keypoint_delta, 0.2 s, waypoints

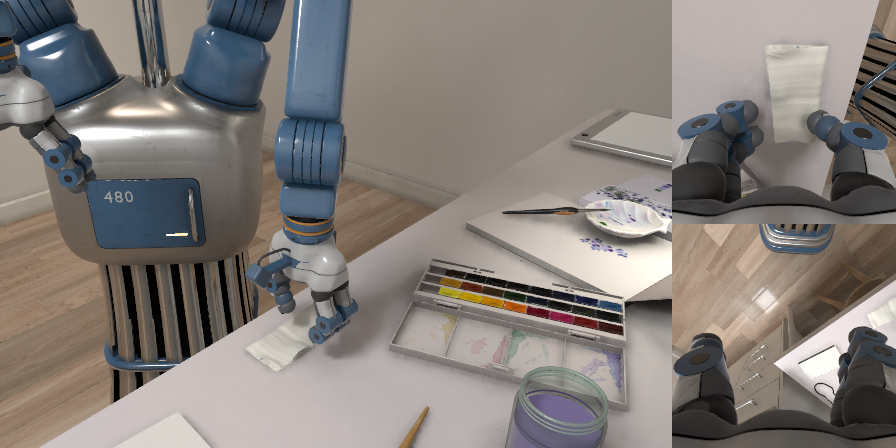R -363 253 619, 0 100 0, 100 0 6, 115, tips 0 -72 116, 15 70 117, -15 70 117. L -37 439 614, -5 100 4, -76 -6 64, 44, tips 0 34 116, 15 -33 117, -15 -33 117. Camera 490, 0 46 89, 100 0 0

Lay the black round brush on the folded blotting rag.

R499500500501500501501500501 L495466505501502499507499492t500500501i500499500m500500500
